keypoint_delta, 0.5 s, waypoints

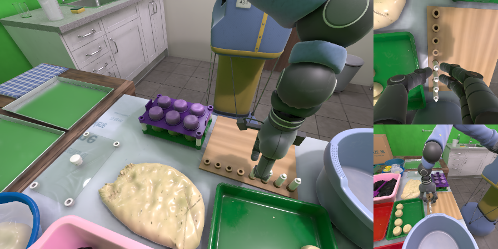R 192 420 252, 4 100 6, 40 -7 91, 15, tips 0 -20 177, 15 18 178, -15 18 178. Camera 520, -2 72 69, 100 2 0

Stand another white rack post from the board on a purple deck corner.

R501537500502499505496500492t500504500i500496500m500497500
